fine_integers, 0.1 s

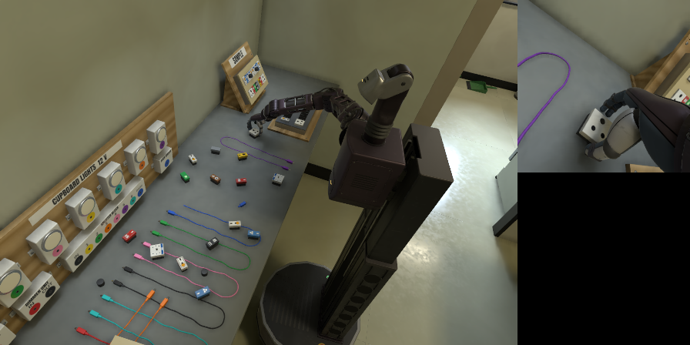R 477 -507 34, -1 1 -100, 87 -49 -1, 54, tips 12 6 104, 20 73 105, 5 72 105, -8 34 56, -18 32 50. Base. Camera 253 791 1026, 10 -71 -70, -97 -23 10
47719,-50673,3367,-26992,-15877,92,5378,1248,609,10436,1969,7266,10506,513,7230,10479,-838,3366,5554,-1774,3248,5002,0,0,0

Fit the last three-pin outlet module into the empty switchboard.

47771,-50693,3180,-27011,-15883,86,2991,1244,1824,10433,1969,5966,10505,513,6030,10479,-842,3376,5564,-1762,3261,4967,5,-9,0
